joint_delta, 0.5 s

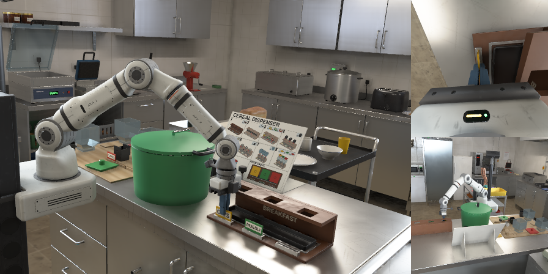R joints 59 49 83 0 48 31, 384 -542 53, 0 -1 -100, 100 1 0, 3. Torso joints 589. Base. Camera -625 -1393 641, 70 67 -25, 70 -72 5

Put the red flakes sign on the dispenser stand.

R500488504499506501515
